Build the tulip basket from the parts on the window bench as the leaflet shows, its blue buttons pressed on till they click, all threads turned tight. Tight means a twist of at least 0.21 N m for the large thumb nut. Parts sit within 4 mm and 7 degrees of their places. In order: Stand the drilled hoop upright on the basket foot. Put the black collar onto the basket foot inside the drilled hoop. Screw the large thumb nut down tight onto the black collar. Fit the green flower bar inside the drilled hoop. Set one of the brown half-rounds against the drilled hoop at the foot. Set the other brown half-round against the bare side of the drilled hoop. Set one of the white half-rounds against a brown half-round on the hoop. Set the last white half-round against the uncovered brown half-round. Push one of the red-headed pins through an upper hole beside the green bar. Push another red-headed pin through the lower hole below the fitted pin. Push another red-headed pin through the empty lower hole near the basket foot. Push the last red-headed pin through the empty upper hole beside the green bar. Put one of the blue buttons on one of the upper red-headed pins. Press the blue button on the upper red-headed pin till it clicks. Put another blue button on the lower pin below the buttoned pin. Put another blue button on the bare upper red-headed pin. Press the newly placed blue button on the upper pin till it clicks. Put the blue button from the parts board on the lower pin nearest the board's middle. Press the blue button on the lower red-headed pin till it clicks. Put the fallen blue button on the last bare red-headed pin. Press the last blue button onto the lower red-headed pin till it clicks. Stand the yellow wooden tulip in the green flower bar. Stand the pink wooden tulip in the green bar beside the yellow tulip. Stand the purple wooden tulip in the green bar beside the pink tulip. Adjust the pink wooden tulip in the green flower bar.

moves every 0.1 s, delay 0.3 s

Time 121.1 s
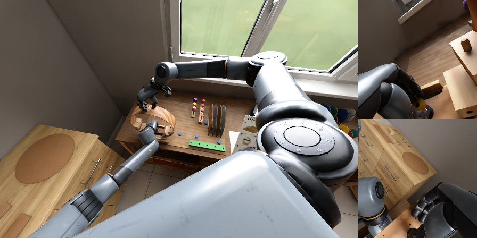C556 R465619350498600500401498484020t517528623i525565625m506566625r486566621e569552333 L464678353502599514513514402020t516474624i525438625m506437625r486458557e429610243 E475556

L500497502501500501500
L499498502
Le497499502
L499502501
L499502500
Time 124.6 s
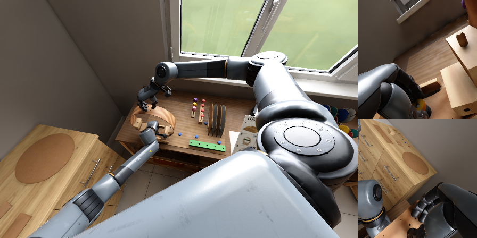C556 R465619350498600500401498484020t517528623i525565625m506565624r486566621e569552333 L464680353502599515509515402020t517474624i525438625m506437625r486458556e428610244 E475556

L498501502500521499500t500489498
L497501502500521499500
L497500502500521500500
Ri500505500 L497500503500522500500
L497500503500521499500
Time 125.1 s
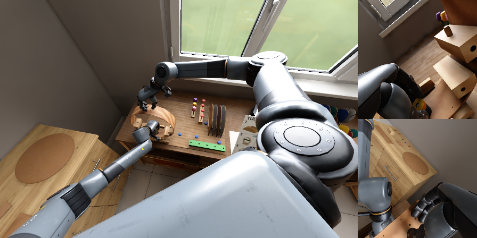C556 R465619350498600500401498484020t517528623i525565625m506565624r486566621e569552334 L464681353507599514475515404019t517474623i525439624m506438624r486458556e417601250 E475556

L497500503500518499500
Rm500501501 L496499504500515500500
Ri500505502 L496499504500509500500
hold
Rm500501501 Lt498488497i500503499m500504499
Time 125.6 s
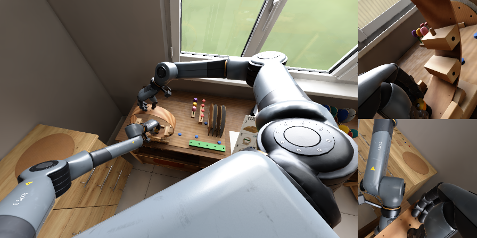C556 R465619350499600500401499484020t517528623i525565624m506564624r486566621e569552333 L465681352511599511442515420020t517474624i525438624m506438624r486458556e412584266 E475556

hold
Lt498491498m500503499
Lt500497500i500501500m500501500
Lt500501500i500499500m500500499
Lt500501500m500499500
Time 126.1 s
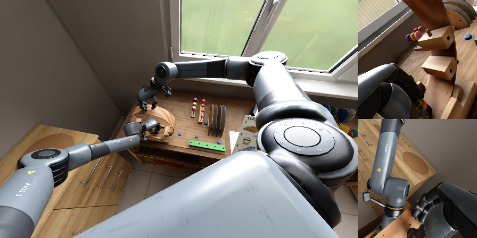C556 R465619350499600500401499484020t517528623i525565624m506565625r486566621e569552334 L464681352512599510438515423020t517474624i525438625m506438625r486458556e413583267 E475556

Lt499501500i500498500m500498500
Ri500504502 Lt499501500i500498500m500497500
Lt500502500i500497500m500497500
Lt500502499
Li500499500
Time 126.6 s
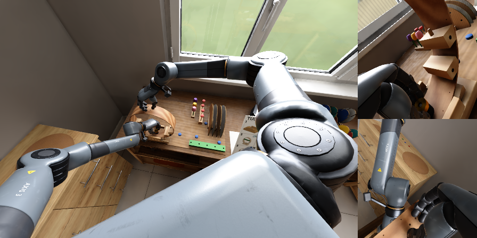C556 R465619350498600500401498484020t517528623i525565625m506565625r486566621e569552333 L464681353512599510438515423025t518478624i525435625m506436624r486458556e413582267 E475556

Lt499498500i500497500m500497500r500501504
Lt499497500r500502506
L499501501499496501500r500502508
L500502501498491502500t500498500
Ri500505501 L500502500498487502500t500498500
L499501501498485502500t500498500
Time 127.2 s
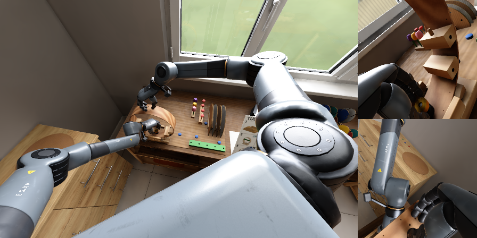C556 R465619350498600500401498484020t517528623i525565625m506565625r486566621e569552333 L464681353511599510440515421030t517477624i526431625m506431624r487460562e412583267 E475556

Ri500505500m500500499 L498501502499484502500
L499501502499485502500e508521483
L499501501499486502500t500498500
L500501501499489502500
L508501500499494501500
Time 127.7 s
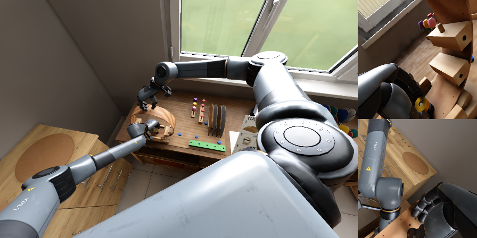C556 R465619350498600500401498484020t517528623i525565624m506565624r486566621e569552333 L463681353505599509463510408028t517476624i526431625m506431624r487460565e414595256 E475556

Ri500505502m500500501 L516501499
L515501500
L506501504t501498499
L482501509r500500501
L463501511t500501500
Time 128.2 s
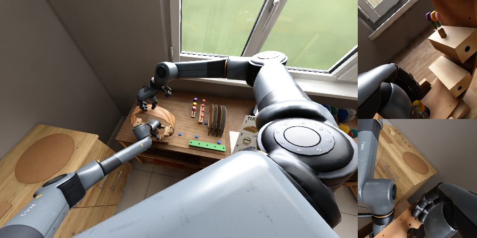C556 R465619350499600500401499484020t517528623i525565624m506565624r486566621e569552333 L468681353502600508473509404028t517475624i526431625m506431624r487460565e419600254 E475556

Rm500499500 L465501503t497498500
L487500492t497496500
L516501485t499499500
L535501488r500500501e511511494
L532501499e515506504
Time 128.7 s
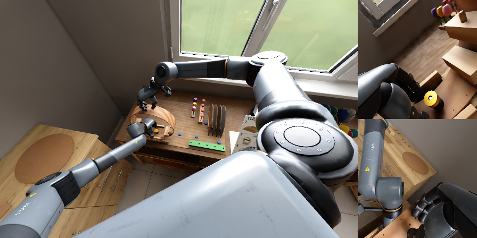C556 R465619350498600500401498484020t517528623i525565625m506565625r486566621e570552333 L458681353503600508473509404028t517476624i526431625m506431624r487460566e414597253 E475556

L512501511e511499511
L483501516
L464501514
L465501503
L487500491t499496499
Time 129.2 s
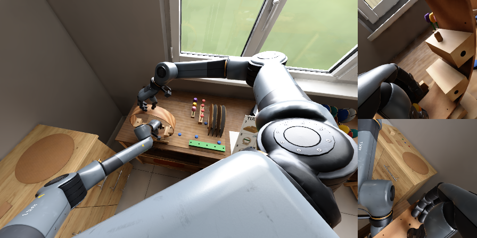C556 R465619350498600500401498484020t517528623i525566625m506565625r486566621e569552333 L465681354503600508473509404031t519479624i526431625m506431625r487460567e418599255 E475556

Ri500504501 L516501486
Rm500501500 L536501488
L532501499
L512501511
L483501516
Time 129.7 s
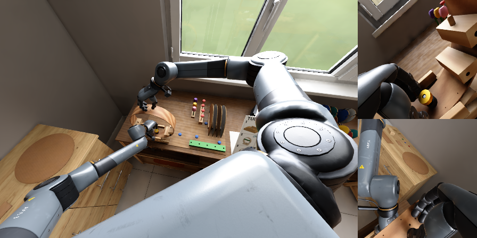C556 R465619350498600500401498484020t517528623i525565625m506564624r486566621e570552333 L465681351502600508473509404029t517475623i526429625m506430625r487460567e417600251 E475556

L464500514
L465500503
Ri500503502 L487501492t498496500e487497492
L516502486e499506490
L535500488e511512493
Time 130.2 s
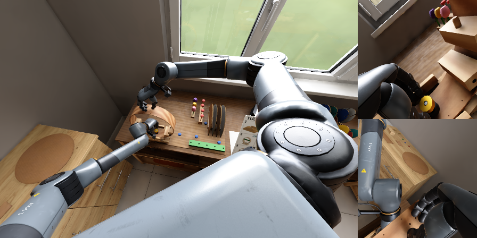C556 R465619350498600500401498484021t517528623i525566625m506565625r486566621e569552333 L458681355502600508473509404029t517476623i526431625m506431624r487460567e415597254 E475556

L532500499e516508502
L512501511e512500510
Ri500505500 L483502516e500492511
L463501514e488488507
L465500503e484492498
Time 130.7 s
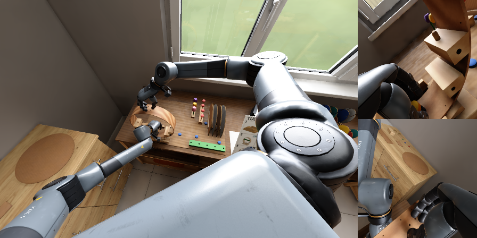C556 R465619350498600500401498484020t517528623i525565626m506565625r486566621e569552334 L467681353502600508473509404028t516475624i526430625m506431625r487460567e418600254 E475556

L488501492e489500490
L517501486e500509488
L535500488e512512493
L532501499e516508502
L512501511e512500510
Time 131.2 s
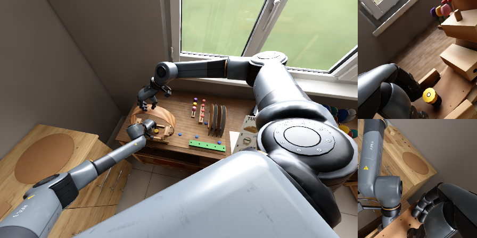C556 R465619350499600500401499484020t517528623i525565624m506565624r486566621e570552333 L460681352502600508473509404029t516475624i526429625m506431624r487460567e415598252 E475556

L483501516e499492511
L463500514e488488507
Ri500504502 L465500503t498497499e484492498
L488501492t499496499e489499490
L517502485t500499500e501508488
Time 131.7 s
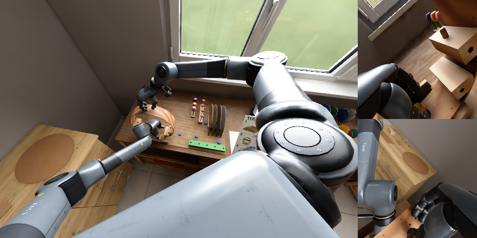C556 R465619350498600500401498484020t517528623i525565624m506565624r486566621e569552334 L460681355502600508473508404032t518479624i526431625m506431624r487460567e416598255 E475556

L535501488e512512493
L532501500
L512501511
L482501516
L463500514
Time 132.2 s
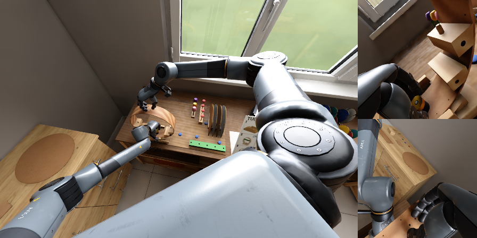C556 R465619350498600500401498484020t517528623i525565625m506565625r486566621e569552333 L467681351502600509473509404029t517475624i526430625m506430625r487460567e418601252 E475556

L465500503
Ri500504500 L487501492t498496499
L517502486
L536500488
L531500499
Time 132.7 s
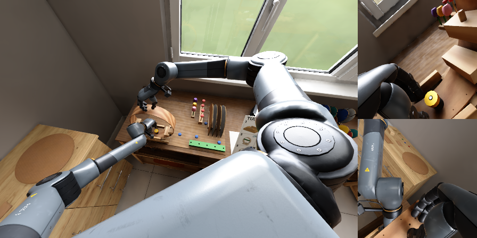C556 R465619350498600500401498484020t517528623i525564625m506565625r486566621e570552333 L458681353503600508473509404028t517476624i526431625m506431624r487460567e415598253 E475556

L512501511
L483501516
Ri500505502 L463501514e487486509
L465501503t498497500e483490500
L487501492e488499491
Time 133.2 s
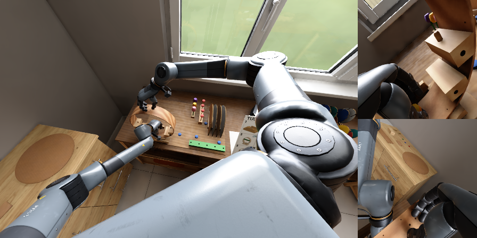C556 R465619350498600500401498484021t517528623i525565624m506566624r486566621e569552333 L465681354503600508473509404031t519478624i526431625m506431624r487460567e419600254 E475556

L517501485t500499500e500509488
L536500488e511512493
L532501500
L512501511
L482501516
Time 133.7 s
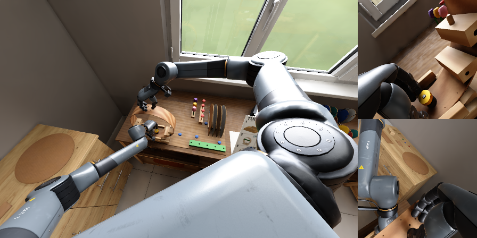C556 R465619350499600500401498484020t517528623i525565625m506565625r486566621e570552333 L465681351502600509473509404030t517475624i526429625m506430625r487460567e417600251 E475556

L463501514
L465500503
L487501492
L516502486
L536500488
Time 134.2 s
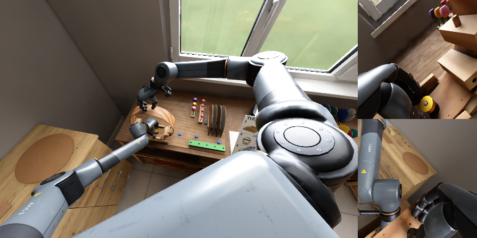C556 R465619350498600500401498484021t517528623i525566625m506565625r486566621e569552333 L458681355502600508473509404029t517477624i526431625m506431624r487460567e415597254 E475556

L532500499
L512501511
L482501516
L463501515
L467501511
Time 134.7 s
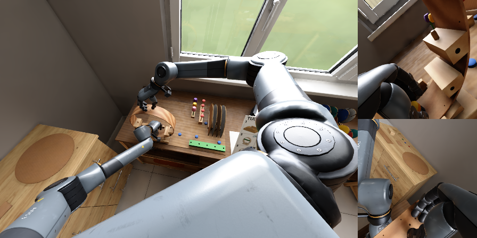C556 R465619350498600500401498484020t517528623i525565625m506565625r486566621e569552333 L467681353502600508473509404029t517476624i526431625m506431625r487460567e419601253 E475556

Lt498496499
Ri500504500 Lt500499500
hold
hold
hold
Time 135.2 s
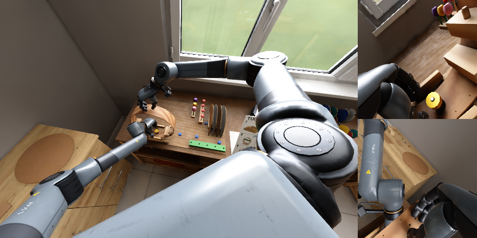C556 R465619350498600500401498484020t517528623i525565625m506565625r486566621e570552333 L458681356503600508473509404028t516476624i526431625m506431624r487460567e417597255 E475556

Ri500504502 L497501493e493499495
L499501486
L518501485
L535501489
L531501500
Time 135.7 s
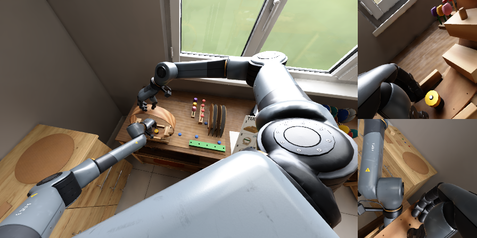C556 R465619350498600500401498484020t517528623i525565624m506565624r486566621e569552333 L457681353502600508473509404028t517476624i526431625m506431624r487460567e415598253 E475556

L512501511
L484500516
L464501513
L465501503
L486501492t498495499
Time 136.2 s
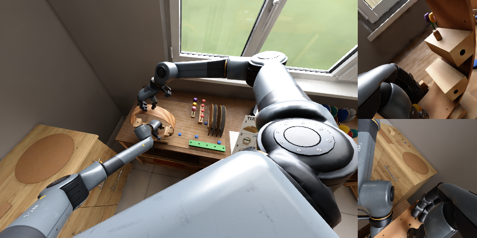C556 R465619350498600500401498484021t517528623i525566625m506565625r486566621e569552333 L465681354503600508473509404031t519479624i526431625m506431624r487460567e419600254 E475556

L516501486
L536501488t500499500e511511494
L532500500
L512501511
L483501516
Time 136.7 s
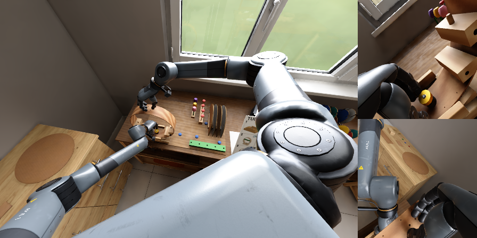C556 R465619350499600500401498484020t517528623i525564625m506565625r486566621e570552333 L465681351502600509473509404029t517475624i526429625m506430625r487460567e417600251 E475556

L463501513
L465500503
L486501492t498495499
L516502486t499499500
L534501489
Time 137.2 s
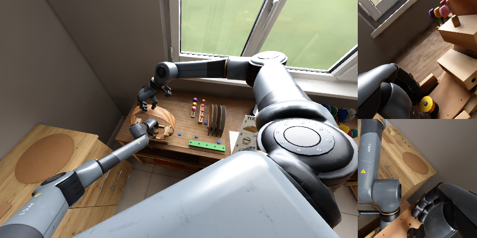C556 R465619350498600500401498484020t517528623i525565625m506565625r486566621e569552333 L458681355502600508473509404029t517476624i526431625m506431624r487460567e416598254 E475556

L521500500
L495500510
Ri500505501 L488501510
L494501505
Lt501499499
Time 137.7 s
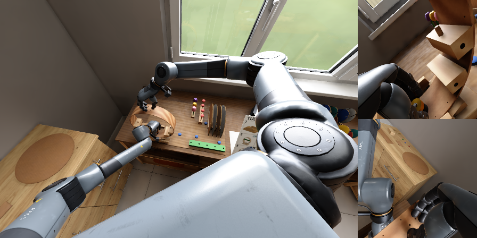C556 R465619350498600500401498484020t517528623i525565625m506565624r486566621e569552333 L463681352502600508473509404029t516476624i526430625m506431625r487460567e417600252 E475556

hold
hold
Ri500506502
hold
Lt500499500
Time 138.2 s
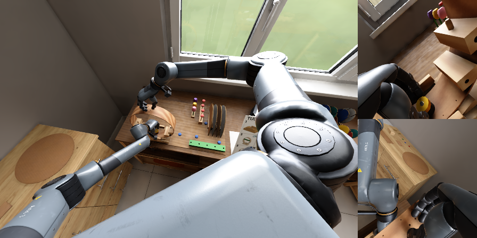C556 R465619350498600500401498484020t517528623i525565624m506565624r486566621e569552333 L462681353502600508473509404029t517476623i526431625m506431624r487460567e418600253 E475556

Lt500502500i500497500m500497500
Lt500503500
Li500498500
hold
L499499501
R501506500 L499490501
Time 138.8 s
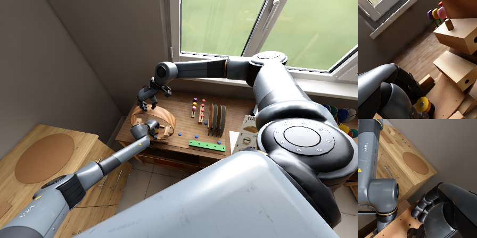C556 R465619350498600500401498484020t517528623i525565625m506565625r486566621e569552333 L462681353502600508473509404034t517478623i526428625m506428625r487460567e418600253 E475556

R501502500 L499478501e484490500
R500498500500500499500 L500470494501501501500e478488495
R499494500 L504468484503504502500e476490487
R499491499i500501500 L509469469505507503500
R500489498i500496499 L513470456506509504500
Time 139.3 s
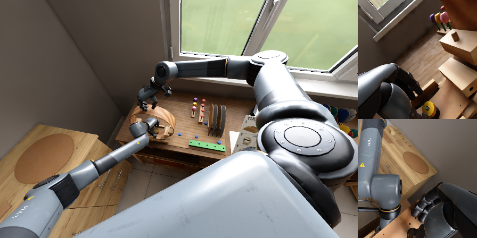C556 R465619350499600499401499484022t517528623i525568626m506565625r486566621e570551333 L463673352502600509472509404034t517479623i526428625m506428625r487460567e412596251 E475556

R500489499 L515469453507511506500
R500489500500500501500i500496499 L516467456507513507500
R500491500 L517464461505513507500e479484486
R500492500 L518463467504513508500e481480496
R500491500 L516467474503511507500
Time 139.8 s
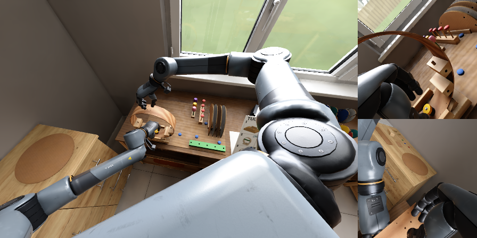C556 R465613350499600500401499484021t517528623i525566625m506565625r486566621e570549333 L469655332495597522455517413034t517479623i526428625m506428625r487460567e399593237 E475556

R500492500 L512474481502508505500
R500495500 L507485489501505503500
hold
hold
hold
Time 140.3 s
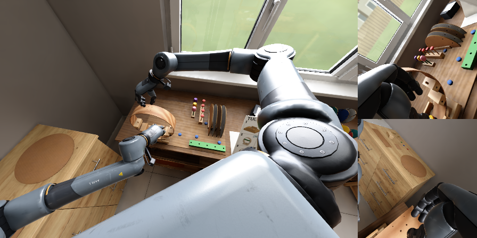C556 R465609350499600500401499484020t517528623i525565625m506565625r486566621e571547333 L476639319489595529439516423034t517479623i526428625m506428625r487460567e392586235 E475556

hold
hold
L501500499
L501499499
L501500499
hold
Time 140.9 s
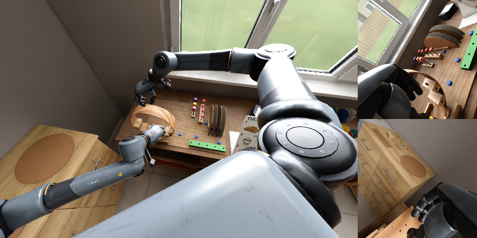C556 R465609350499600500401499484020t517528623i525565625m506565625r486566621e571547333 L476639319489595529438516423034t517479623i526428625m506428625r487460567e393586235 E475556

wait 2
B500500496
B500500485
B500500468
R502500501 B500500451
L503500501 B500500440
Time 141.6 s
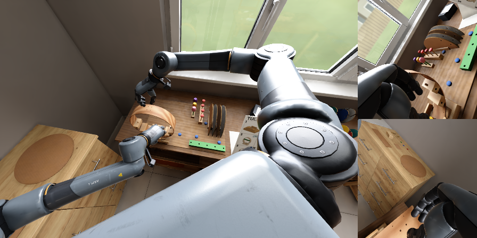C556 R465609350499600500401499484020t517528623i525565625m506565625r486566621e571547333 L476639318489595529438516423034t517479623i526428625m506428625r487460567e393586235 E475556

B500500433
R502500500 B500500430
L500499499 B500500431
B500500437
B500500447
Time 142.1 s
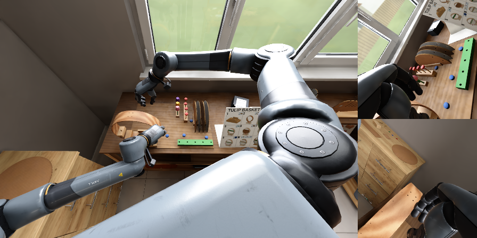C556 R465609350499600499401499484020t517528623i525565625m506565625r486566621e571547332 L476639318489595528438516423034t517479623i526428625m506428625r487460567e393586235 E475556

B500500460
R499499499 L499500500 B500500475
R498499499
R497500499 L497500499
R497500499
